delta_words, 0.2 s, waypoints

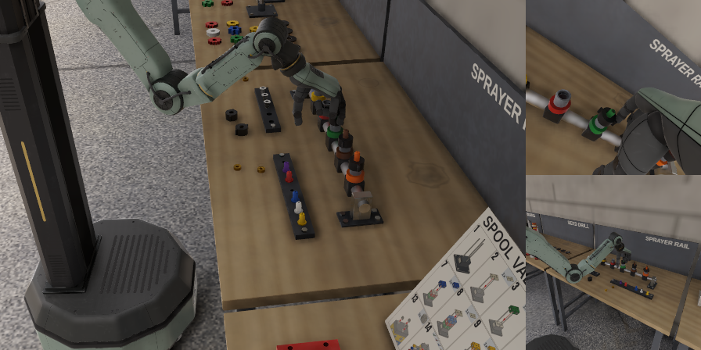R 139 754 1310, 1 100 0, 100 -1 -1, 58, tips 19 4 149, 19 110 150, 8 52 89, -13 48 80. Base. Camera 1685, 0 58 82, 100 1 0

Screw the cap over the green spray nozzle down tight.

R left 28 down 1 away 15 tipaway 0 open 1t501500500i500498500m500500500r500500499 B501500500
